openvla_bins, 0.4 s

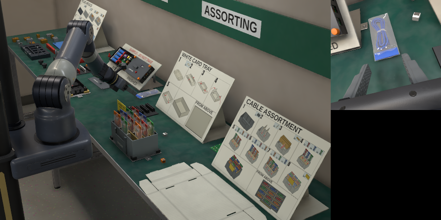R -173 -96 2369, 62 43 66, 55 36 -75, 58. Base. Camera 1000, 0 -90 -44

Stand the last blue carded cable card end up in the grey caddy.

142 137 142 128 128 128 158 128 128 128
